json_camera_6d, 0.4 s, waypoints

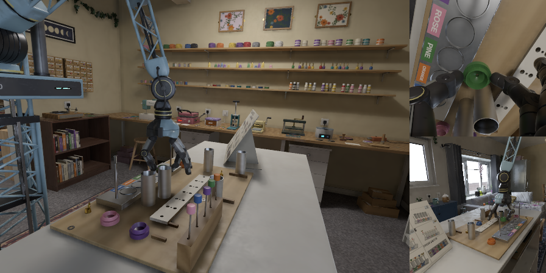R -152 108 801, -4 98 20, 100 4 3, 42, tips 0 -35 175, 30 95 176, 0 30 178, -30 94 176. Base. Camera 369, 5 -98 -21
{"arm": {"position": [-0.152, 0.108, 0.801], "rotation": [-0.023, -0.203, 0.979, 0.999, 0.035, 0.031], "gripper": 0.042, "thumb": [0.000, -0.035, 0.175], "index": [0.030, 0.095, 0.176], "middle": [0.000, 0.030, 0.178], "ring": [-0.030, 0.094, 0.176]}, "base": [0.000, 0.000, 0.000]}

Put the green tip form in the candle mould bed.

{"arm": {"position": [-0.209, 0.126, 0.815], "rotation": [0.079, -0.197, 0.977, 0.996, 0.064, -0.067], "gripper": 0.027, "thumb": [0.000, -0.027, 0.174], "index": [0.030, 0.095, 0.177], "middle": [0.000, 0.020, 0.175], "ring": [-0.030, 0.094, 0.176]}, "base": [0.000, 0.000, 0.000]}
